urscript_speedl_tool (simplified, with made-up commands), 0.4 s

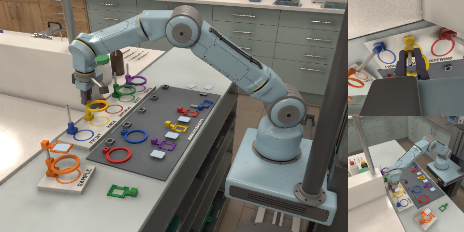R -320 532 1001, -17 98 6, 41 1 91, 16. Camera 1529, -1 51 86, 100 2 0

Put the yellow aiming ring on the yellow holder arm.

speedl(in_tool([-0.010, 0.001, 0.047, 0.00, 0.02, 0.00]), a=5)
rq_move(255)
